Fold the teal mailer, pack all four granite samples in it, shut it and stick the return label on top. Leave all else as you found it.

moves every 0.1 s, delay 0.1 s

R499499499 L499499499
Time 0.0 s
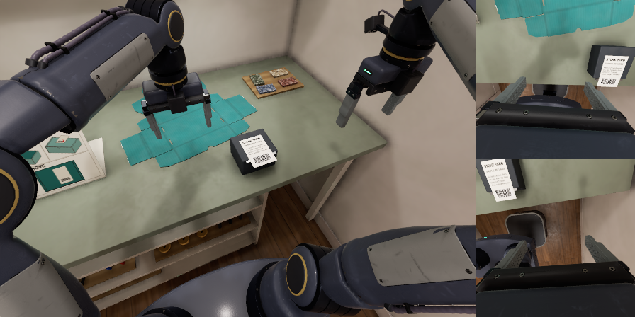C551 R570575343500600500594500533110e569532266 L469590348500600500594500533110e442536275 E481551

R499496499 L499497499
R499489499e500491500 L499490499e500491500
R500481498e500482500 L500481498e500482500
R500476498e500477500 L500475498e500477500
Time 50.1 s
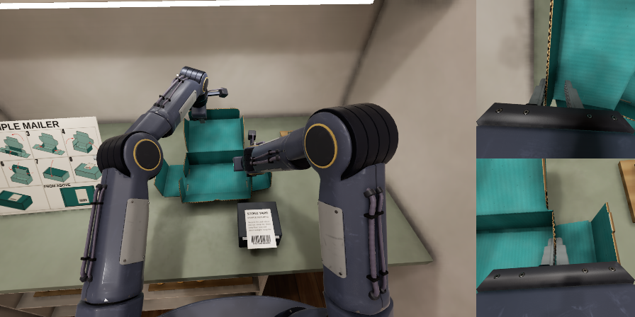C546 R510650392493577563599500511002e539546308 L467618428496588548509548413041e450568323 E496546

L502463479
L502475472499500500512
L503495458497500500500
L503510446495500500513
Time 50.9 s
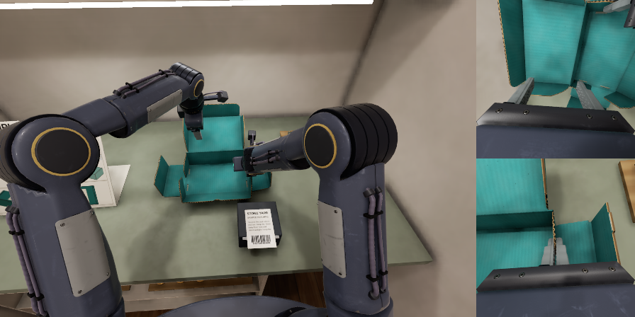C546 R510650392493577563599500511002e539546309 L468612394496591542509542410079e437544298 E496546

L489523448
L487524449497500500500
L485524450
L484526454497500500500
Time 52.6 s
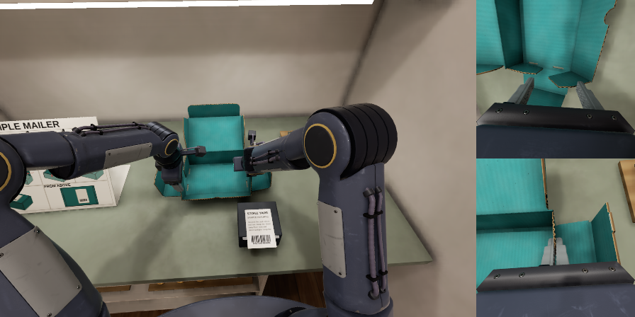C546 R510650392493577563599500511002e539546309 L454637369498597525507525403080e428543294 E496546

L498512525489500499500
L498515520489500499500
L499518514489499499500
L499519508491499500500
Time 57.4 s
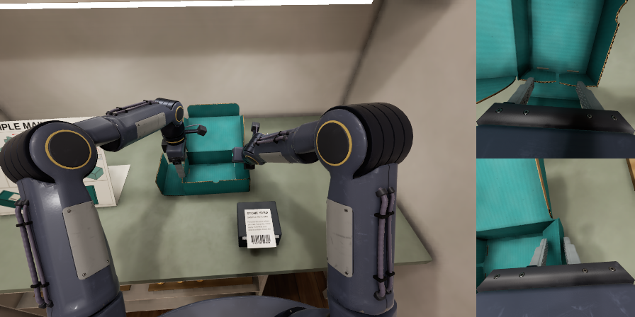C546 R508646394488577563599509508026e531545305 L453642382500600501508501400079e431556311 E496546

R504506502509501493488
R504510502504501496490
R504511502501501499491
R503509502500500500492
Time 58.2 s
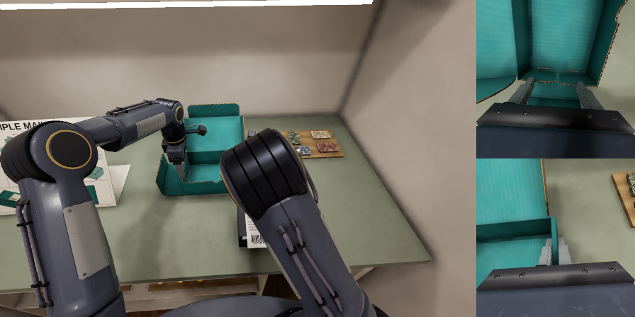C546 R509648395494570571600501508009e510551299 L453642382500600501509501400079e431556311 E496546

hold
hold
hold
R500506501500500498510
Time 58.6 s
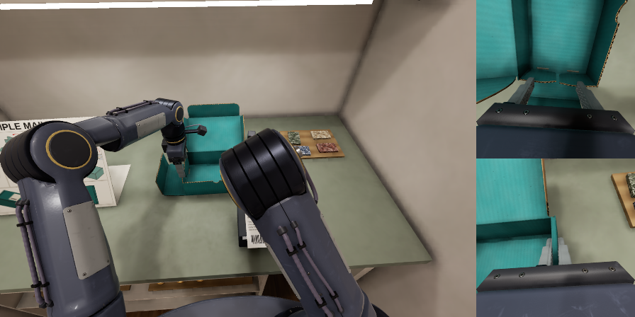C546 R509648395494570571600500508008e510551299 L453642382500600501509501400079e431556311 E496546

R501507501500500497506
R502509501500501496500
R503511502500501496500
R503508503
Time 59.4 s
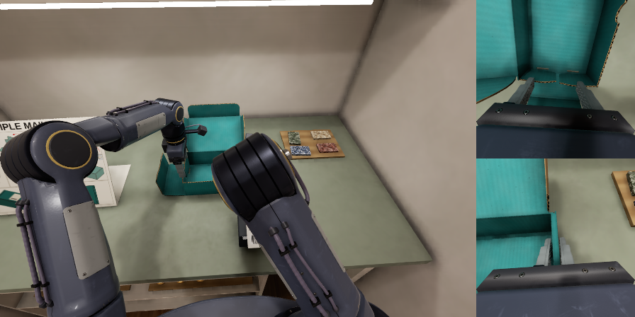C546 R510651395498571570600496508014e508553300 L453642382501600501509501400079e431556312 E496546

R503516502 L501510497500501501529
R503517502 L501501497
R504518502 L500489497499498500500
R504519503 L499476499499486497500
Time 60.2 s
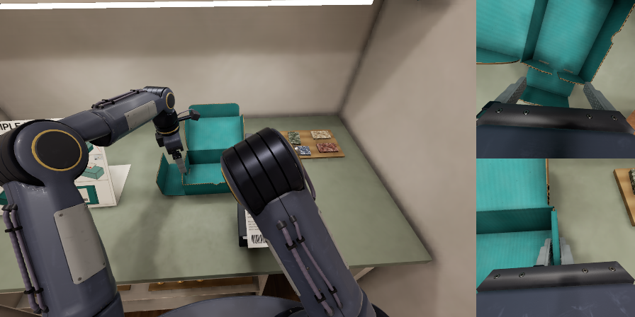C546 R510652395498573569600495509014e510552302 L452631381508600501540497409108e430553308 E496546

R503520503 L493494506498464491500
R502515502503501503500 L492497506498464490500
R500510502503502505500 L491499506498464490500
R501510502503502504500 L489501506498464491500
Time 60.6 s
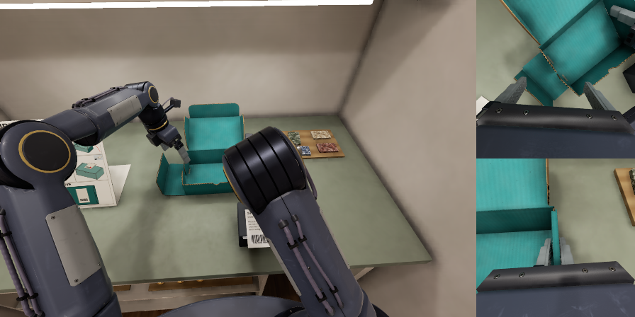C546 R509652395496573568600498509014e512551301 L448628384522597507584485448108e427551304 E496546

L489503506498464491500
R502510503 L488510506497465491500
L489520506497470491500
L495535504496482493500
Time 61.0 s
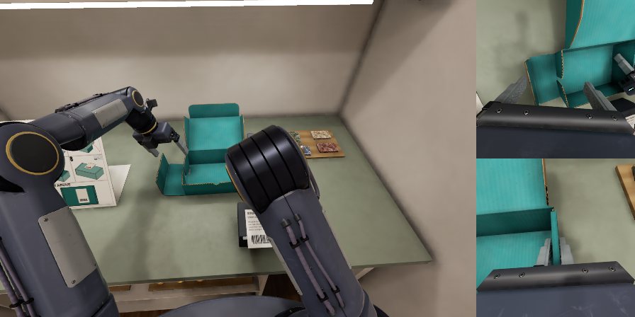C546 R509651395494573569600500508014e512552301 L443631386529594516596472496108e424551303 E496546

L502544502496494495500
L505531501
L503511500499501499500
hold
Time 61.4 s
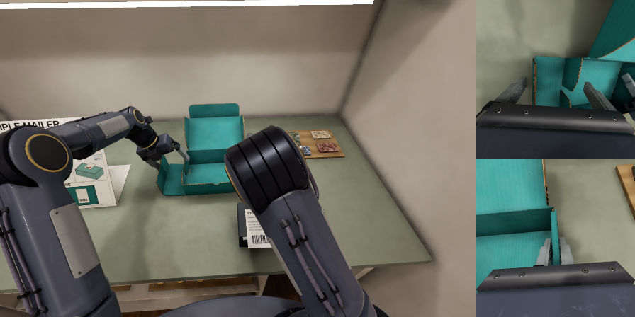C546 R509652395495573569600500508014e512552301 L443645387533593515594466507108e423556308 E496546

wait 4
L501500500
hold
hold
R501506503503500500500
R501502504
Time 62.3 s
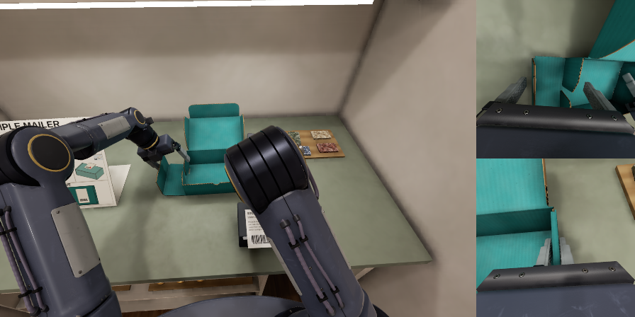C546 R509651395494573569600500508014e512551301 L443645387533593515594465507108e423556308 E496546

R501499504
R501498503503500500486
R501499502
hold
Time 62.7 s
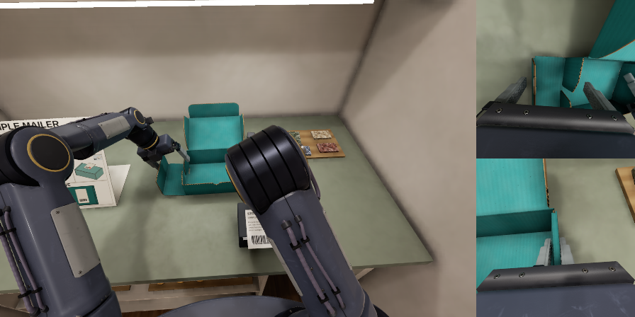C546 R509650395494572569600500508011e511551300 L443645387533593515594465507108e423556307 E496546

hold
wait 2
R501503501502500500497
R501506501
R501509501
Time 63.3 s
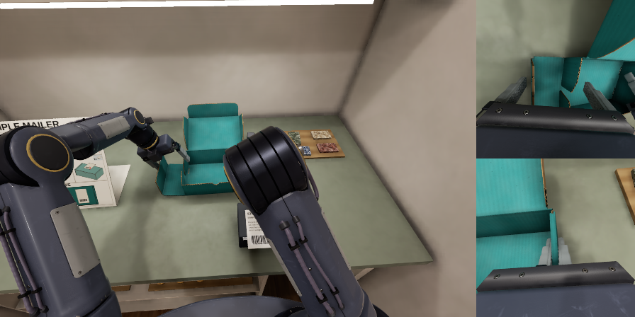C546 R509651395494572569600500508008e511552300 L443645387533593515594465507108e423556307 E496546

R501512501502500500507
R501516501
R501518500501501500507
R502519500
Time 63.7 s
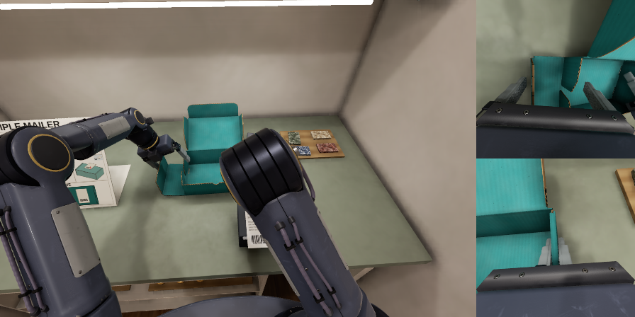C546 R509651396494572569600500508009e510552301 L443645387533593515594465507108e423557308 E496546

R502520501
R502521501
R501522501
hold
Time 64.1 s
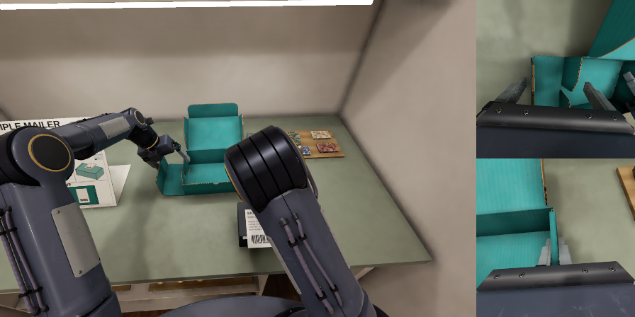C546 R509652396494572569600500508009e512552302 L443645387533593515594465507108e423557308 E496546

hold
hold
hold
hold
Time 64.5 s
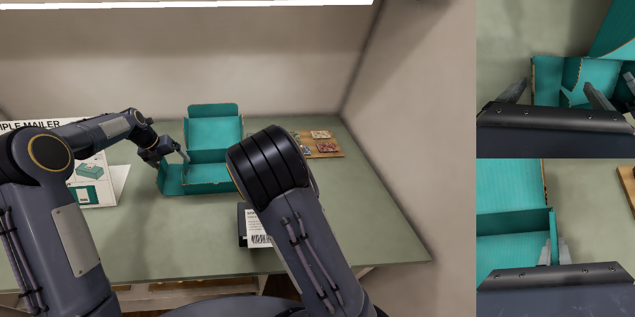C546 R509652396495573569600500508009e512552303 L443645387533593515594465507108e423557308 E496546

hold
hold
R501521501503500501500
hold
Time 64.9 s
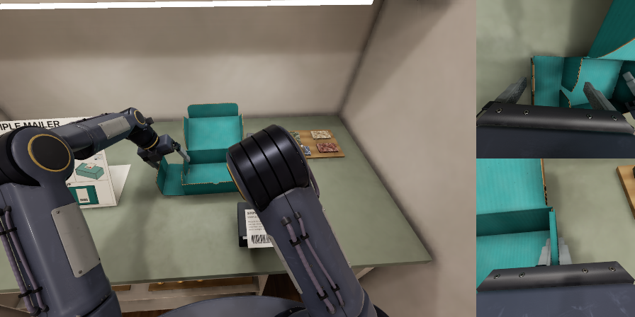C546 R509652396495573568600500508009e512552303 L443645387533593515594465507108e423557308 E496546

hold
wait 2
R501520501503500501510
R501520501503500501504
R502521501
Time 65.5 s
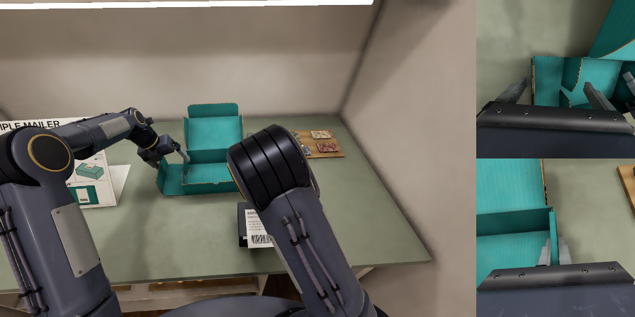C546 R509652396494573568600500508009e512552303 L443645387533593515594465507108e423557308 E496546

hold
hold
R503521501
hold
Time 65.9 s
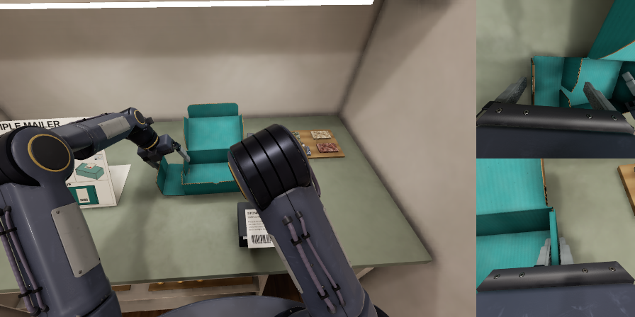C546 R509652396494573568600500509013e513552303 L443645387533593515594465507108e423557308 E496546

hold
R503516501 L503508501
R503511501 L504516501499499500500
R503510502504501500500 L507519500
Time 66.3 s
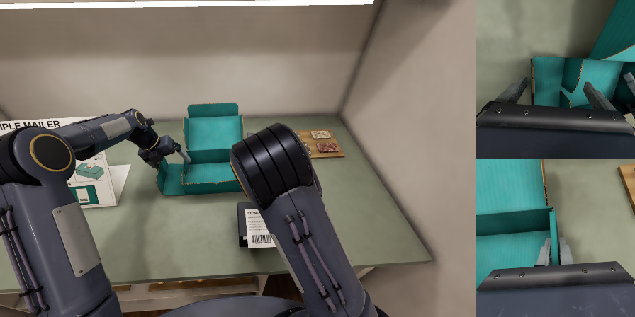C546 R509652395494573568600501509013e513551302 L444648387533593514593465508108e423558309 E496546

L508515500499499500500
L509505500
L508494501500499500500
L509482500502499495500
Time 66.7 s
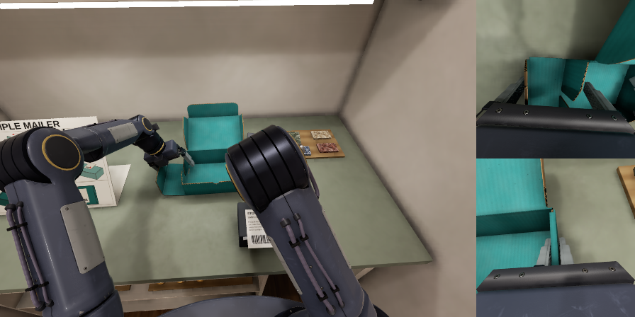C546 R509652395494572569600500509013e512552302 L446651388533593514593465509108e424559311 E496546

L512474501505498489500
L516470501507498485500
L519470501508497484500
R503511501 L521476501507496485500
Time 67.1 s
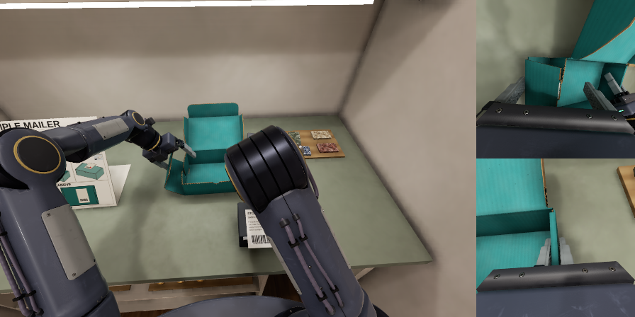C546 R509652395494572569600500509013e512552302 L452640388549584523585448508108e419555305 E496546

L521484501507496486464
L515496501506497488500
L507505500504498491460
L503507500501499495460
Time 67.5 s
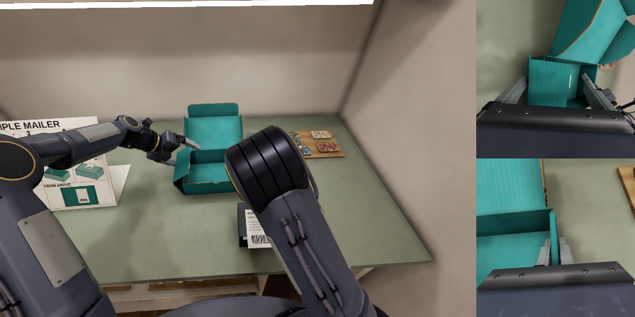C546 R509652395494572569600500509013e512552302 L457636389560574532576435507108e415555302 E496546

L502503500500500498460
L502500500500500499470
hold
hold
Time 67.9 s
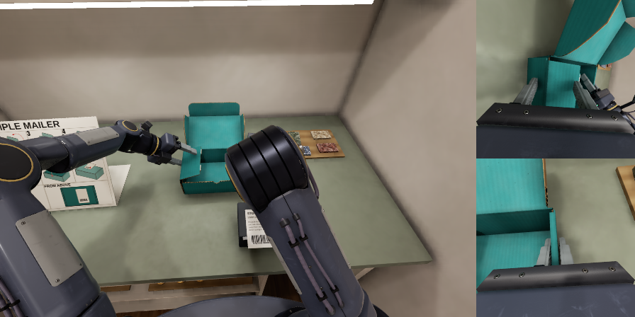C546 R510652395494572569600500509013e512552302 L458638389562572532574433508066e412557302 E496546

L501500500501500502492
L501504501503498510500
L500508501505495518493
L500509502508494521500
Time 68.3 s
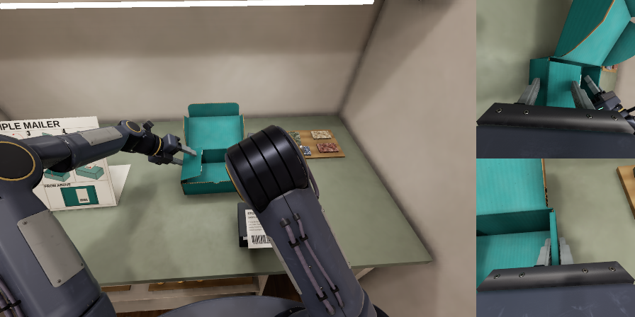C546 R509652395494572569600500509013e512552302 L457640389550578537582443508051e417553301 E496546

L500509502509494522495
L499509502510494523500
L499508503511495523492
L498507503512496521500
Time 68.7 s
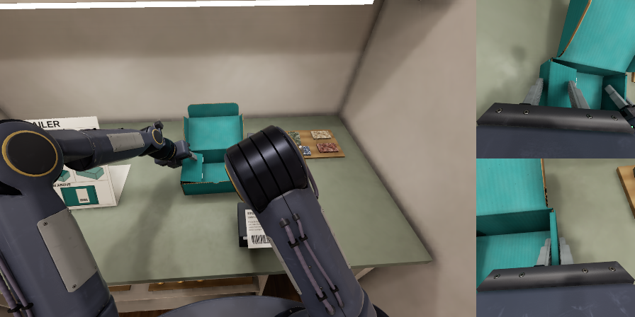C546 R509652395494572569600500508013e512552302 L456643390521583551595471509039e433546300 E496546

L498507503513497521490
L496508504515497520486
L496508504515498518485
L495509502510499511500
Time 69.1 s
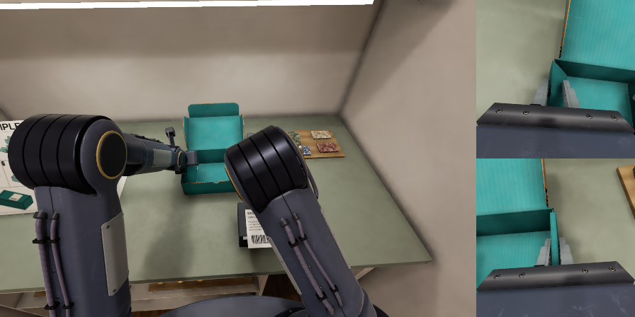C546 R509652396494572569600500508013e511552302 L454646391497573568600496509019e459544300 E496546

L495512501504499505490
L495513501500499501491
L497511501499499501493
L498510501499499501494
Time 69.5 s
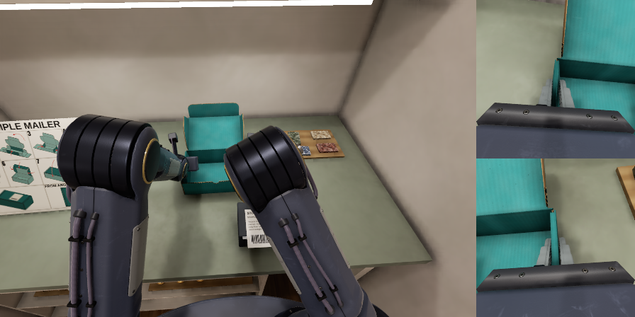C546 R509652396494572569600500508013e511552302 L453647392494570571600499509012e464545301 E496546

L498508501498499501494
L498507501498499500494
hold
L499506500499499501495
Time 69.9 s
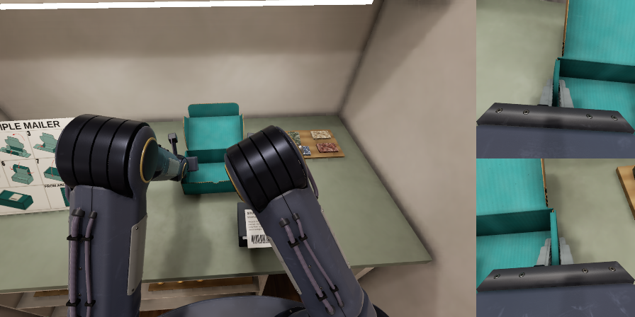C546 R509652396494572569600500508013e511552302 L453648392495570571600499509009e463546301 E496546

L499506500499499501495
hold
hold
hold
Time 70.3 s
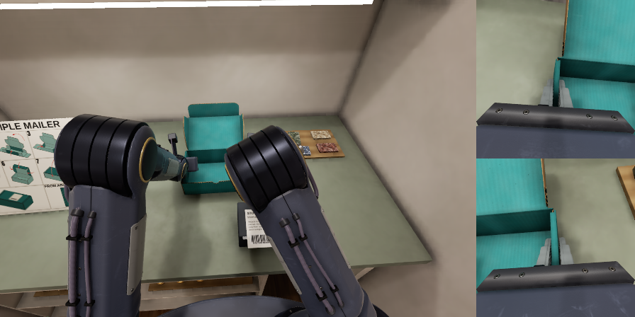C546 R509652396494572569600500508013e511552302 L453648392495570571600499508008e462546301 E496546

L499511501499498501507
L499516501
L499520501
L499524501
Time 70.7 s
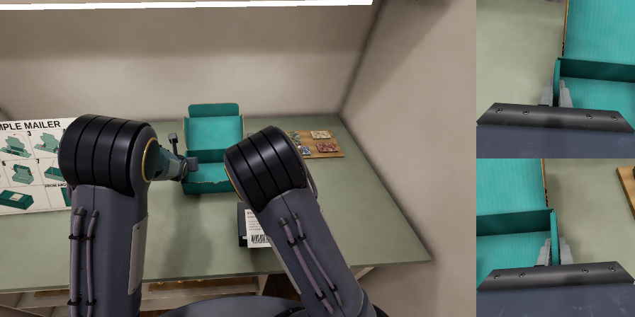C546 R509652396494572569600501508013e511552303 L453648392494570571600500508008e463546302 E496546

L499526501499498500507
L499521500
L499519500
L499519501501499501507
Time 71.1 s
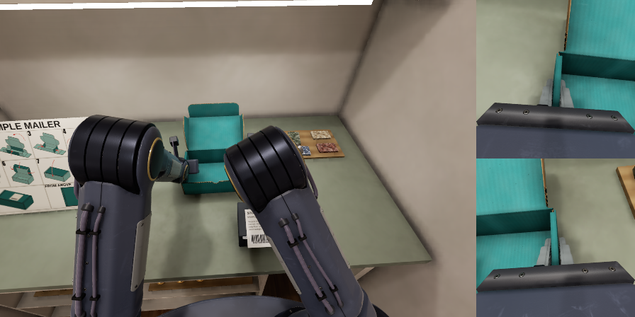C546 R509652396494572569600501508013e511552303 L453652392494571570600499509010e463548305 E496546

L499520501
L499519501503499501510
L499519502503499501503
L499518502504499501497
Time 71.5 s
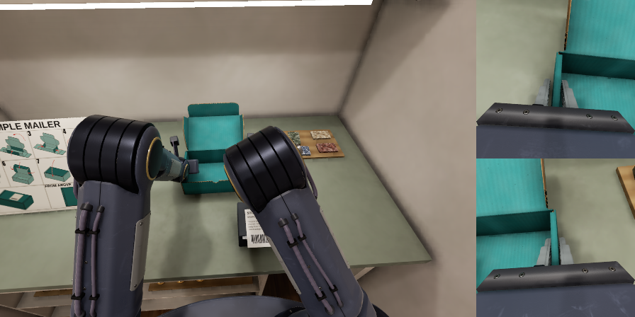C546 R509652396494572569600501508013e511552303 L453652392494573568600500509020e463548305 E496546

hold
hold
L499518502
L499519502
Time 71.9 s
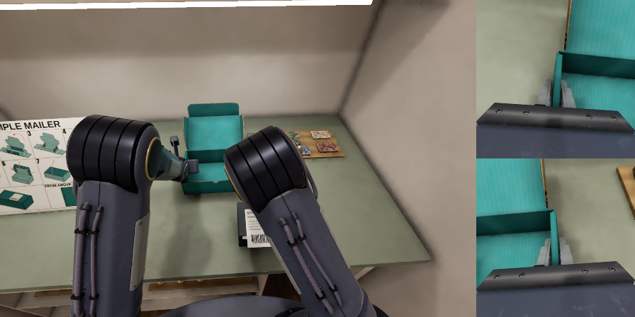C546 R509652396494572569600500508013e511552303 L453652392494573568600500509017e463548305 E496546

L499519502505499501497
hold
hold
hold
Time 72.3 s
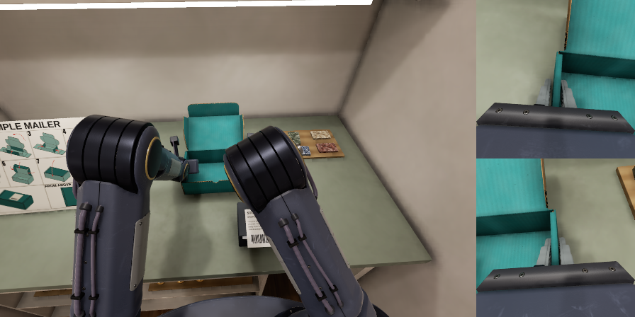C546 R509652396494572569600501508013e511552303 L453653392494574568600500509017e462548305 E496546

hold
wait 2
R502492501502500500527 L499504502
R501477501501501500500 L500492502505499501496
R501472499498500500500 L500489503
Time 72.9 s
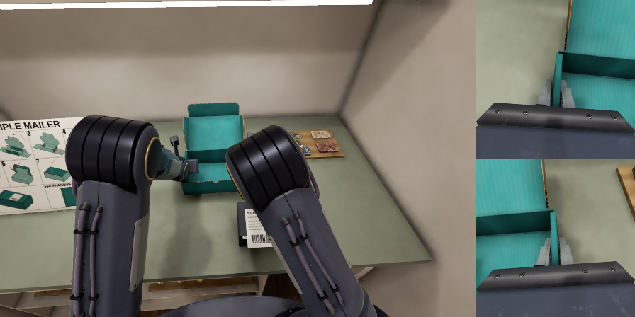C546 R509651395494573568600500508013e514551302 L453652391494574567600500509014e463547303 E496546

R501475496495500499500
R502477496493500499500 L501498499503500500500
R500479495491499499500 L500500498501500500497
R502480495489499499500e535498506 L499500499500500500500
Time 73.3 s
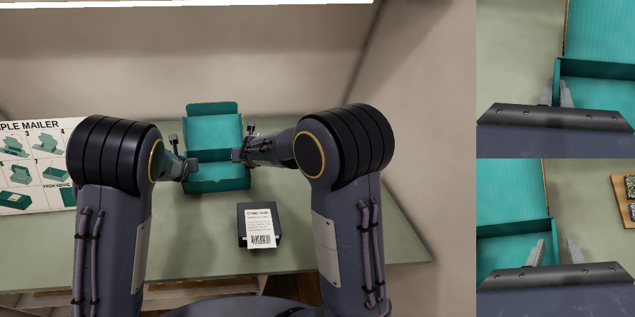C546 R509641394495577563600500508040e537543303 L453649391493571570600500510010e464547301 E496546

R513478494486499499500
R526474494482499498500
R544482500486499499500
R558495507494500500516 L500500498
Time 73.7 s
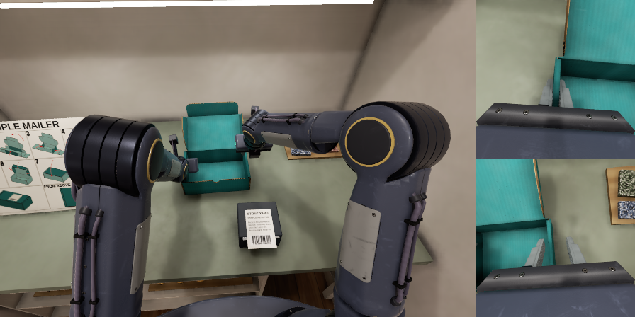C546 R515632391496589546600499509040e553543305 L453650391493571570600500510009e464547301 E496546

R564508516502502500500 L493499493
R563514522505503500537 L482498485
R559518526507504500500 L474498478500501500500
R556520529509506500540 L472499475
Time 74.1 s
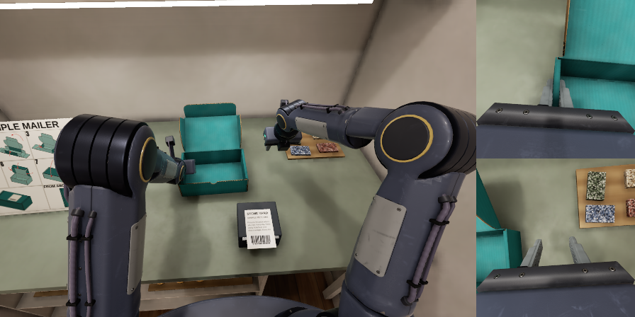C546 R539633398497590544600500507057e565545306 L449649388493571570600500510009e461545300 E496546

R556521530510506500527 L471500472500501500500
R556522531510506500500 L472500470500501500500
R537514520507504500500 L478500471
R515506508 L481500473
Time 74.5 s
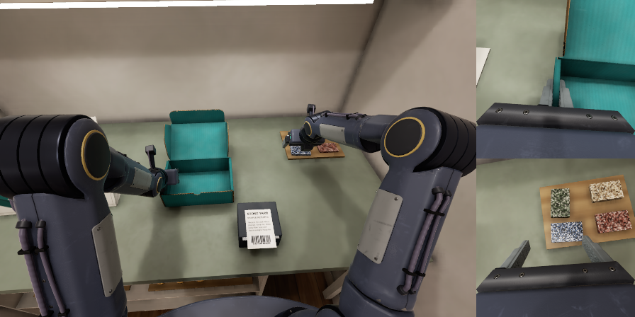C546 R566643412501583556600500498099e574553313 L436649376494571570600500508009e445540293 E496546

R501499501 L486500476500501500500
L489502480500501500515
L495502488
hold
